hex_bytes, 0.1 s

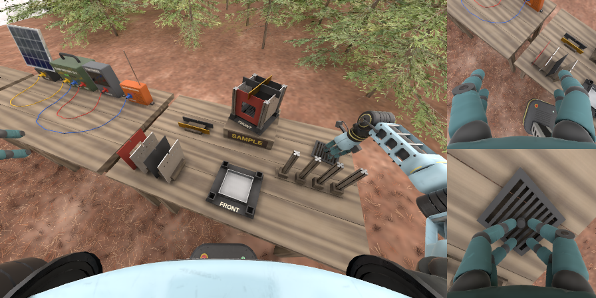R 499 561 398, -3 99 12, 98 0 20, 16, tips 19 -15 131, 19 17 131, -19 16 131, -19 -16 131. L -439 214 149, -14 80 58, 95 -5 31, 112, tips 19 66 131, 19 -66 131, -19 -66 131, -19 66 131. Base. Camera 595, 0 80 60, 100 0 0

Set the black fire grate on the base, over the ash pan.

7F88057FB800800800ECC8008128008007F38008007EF800800811800800800800800800800000800800800800800800800800800800800800800800800
